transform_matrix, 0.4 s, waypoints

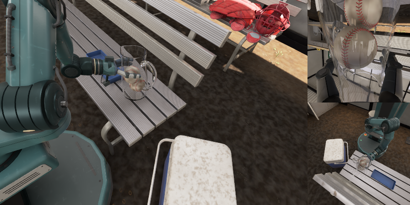R 528 84 536, 90 -36 -26, 33 93 -16, 96, tips 0 -53 123, 10 59 124, -10 56 124. Camera 247 -320 982, 43 40 -81, 76 -64 8
matrix: -0.297 0.326 0.898 0.528 -0.058 0.932 -0.358 0.084 -0.953 -0.158 -0.258 0.536; gripper: 0.096; thumb: 0.000 -0.053 0.123; index: 0.010 0.059 0.124; middle: -0.010 0.056 0.124

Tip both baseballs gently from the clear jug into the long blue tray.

matrix: -0.352 0.222 0.909 0.525 -0.338 0.876 -0.345 0.098 -0.873 -0.429 -0.233 0.535; gripper: 0.082; thumb: 0.000 -0.019 0.122; index: 0.010 0.032 0.129; middle: -0.010 0.032 0.127
